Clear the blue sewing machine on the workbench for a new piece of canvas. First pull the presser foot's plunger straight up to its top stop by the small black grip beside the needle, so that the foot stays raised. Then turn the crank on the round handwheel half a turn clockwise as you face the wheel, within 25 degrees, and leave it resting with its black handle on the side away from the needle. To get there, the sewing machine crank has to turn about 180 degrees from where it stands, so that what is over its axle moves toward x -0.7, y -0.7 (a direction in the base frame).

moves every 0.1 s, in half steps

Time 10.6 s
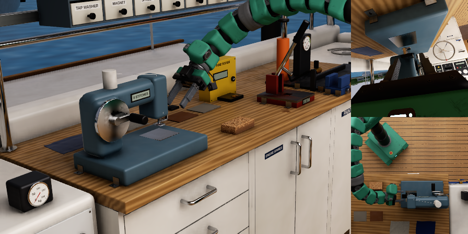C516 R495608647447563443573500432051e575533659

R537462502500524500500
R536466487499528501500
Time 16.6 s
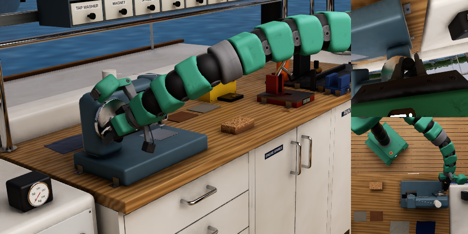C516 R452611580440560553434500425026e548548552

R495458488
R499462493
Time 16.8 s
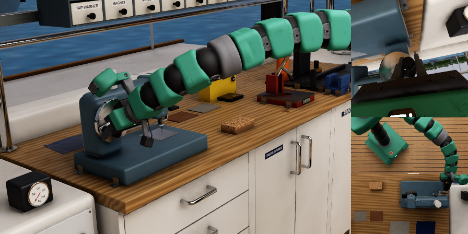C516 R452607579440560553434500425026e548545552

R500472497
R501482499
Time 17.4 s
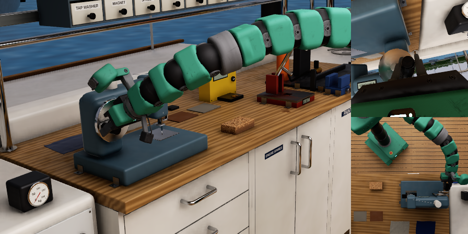C516 R452605579439560552434499425026e548543552

hold
hold
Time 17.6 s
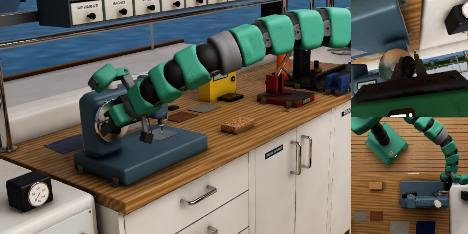C516 R452605579439560552434499425026e548543552

R503496500500500500516
hold
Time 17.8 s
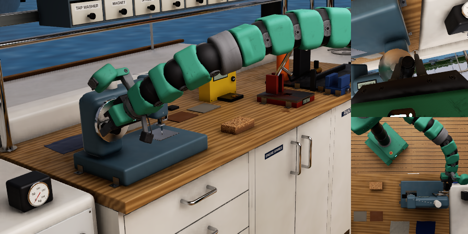C516 R452605579439560552434499425030e548543552

hold
hold
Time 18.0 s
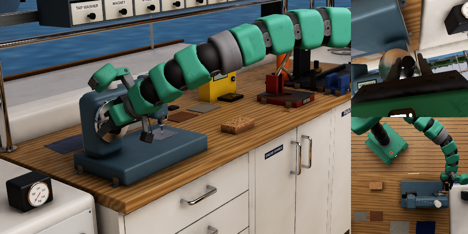C516 R452605579439560552434499424042e548543552

R503496500500500500528
R513484491503500500500
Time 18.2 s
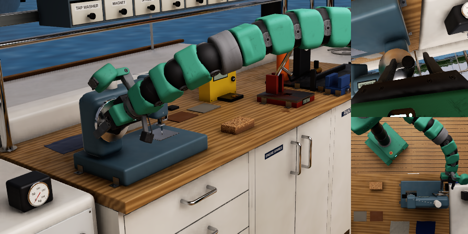C516 R452605579439560552434499425070e548543552

R525470477503500500527
R542454463
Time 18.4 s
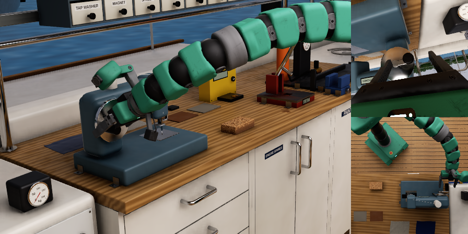C516 R456602576439559553435500424097e550540550

R552442456499500499513
R555444457
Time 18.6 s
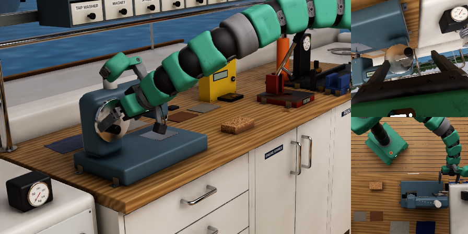C516 R462595571438559552435500424110e555532548

R545448460
R534464469
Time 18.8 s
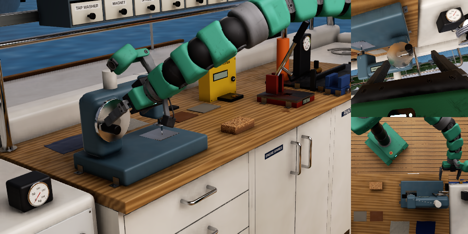C516 R465592568439559552435500424110e559525546

R525470477500502500500
R515482487
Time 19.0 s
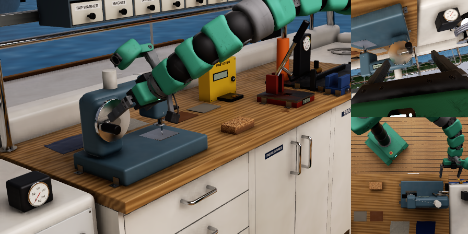C516 R468588565439559553435500424110e561522545

hold
hold
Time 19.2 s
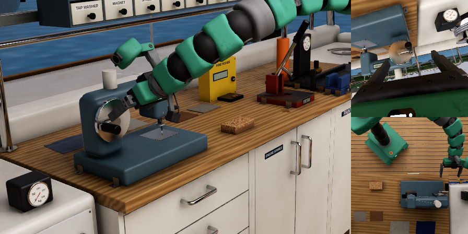C516 R468588565439559553435500424110e561521544

hold
hold
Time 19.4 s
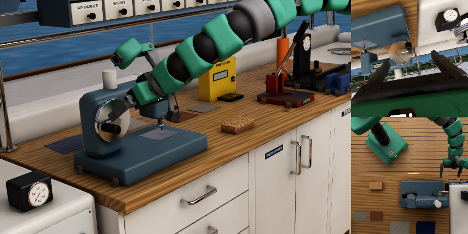C516 R469588565439559553435500424110e561522544

R503496500
hold
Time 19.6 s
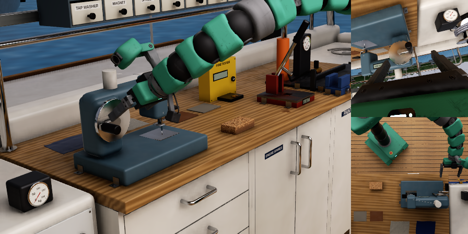C516 R469588565439559553434500424110e561521544

hold
hold
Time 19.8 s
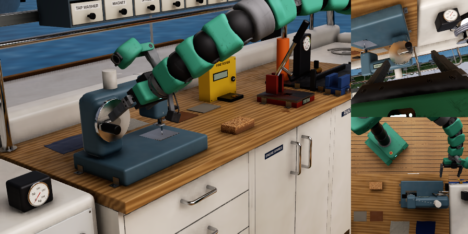C516 R469588565439559553434500424110e561521544

hold
hold
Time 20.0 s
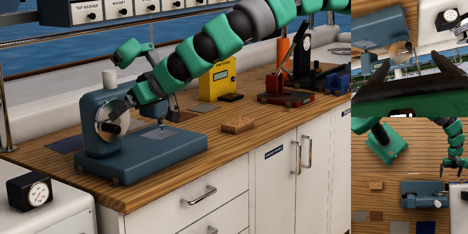C516 R469588565439559553434500424110e561521544

hold
hold
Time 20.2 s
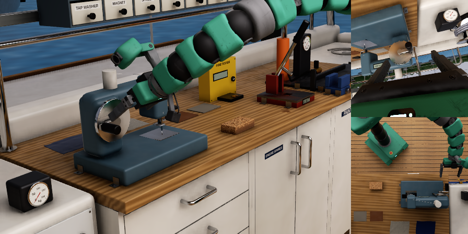C516 R469588565439559553434500424110e561521544

hold
hold
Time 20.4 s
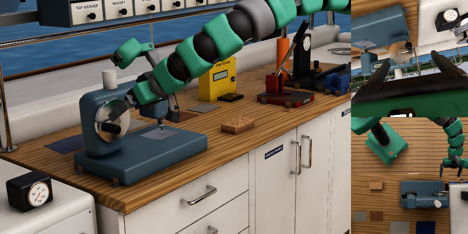C516 R469588565439559553434500424110e561521544

hold
hold
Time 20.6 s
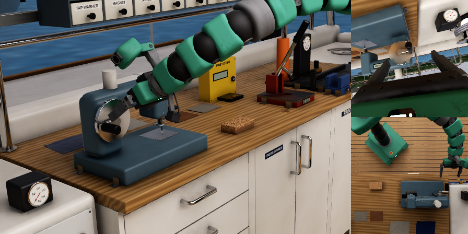C516 R469588565439559553434500424110e561521544

done
